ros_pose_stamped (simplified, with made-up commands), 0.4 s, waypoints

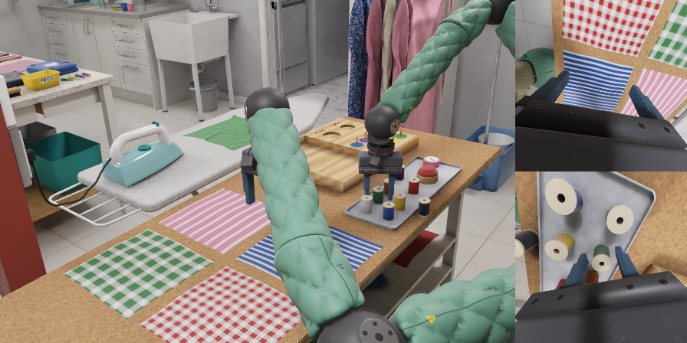R 604 24 28, 0 0 -100, 87 49 0, 50. L 639 451 182, 0 -1 -100, 100 -5 0, 110. Base. Camera 52 1203 706, 58 -70 -42, -79 -62 -5
right_pose: {position: {x: 0.6036, y: 0.0238, z: 0.0276}, orientation: {x: 0.503, y: 0.865, z: 0.001, w: 0.001}}
right_gripper: {position: 0.0496}
left_pose: {position: {x: 0.6391, y: 0.4512, z: 0.1816}, orientation: {x: 0.726, y: 0.688, z: -0.002, w: 0.002}}
left_gripper: {position: 0.1100}
base: {forward: 0.0000, left: 0.0000, turn_left: 0.000}

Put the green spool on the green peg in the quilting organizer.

right_pose: {position: {x: 0.6042, y: 0.0234, z: 0.0283}, orientation: {x: 0.503, y: 0.865, z: 0.000, w: 0.001}}
right_gripper: {position: 0.0376}
left_pose: {position: {x: 0.6390, y: 0.4514, z: 0.1816}, orientation: {x: 0.726, y: 0.688, z: -0.002, w: 0.002}}
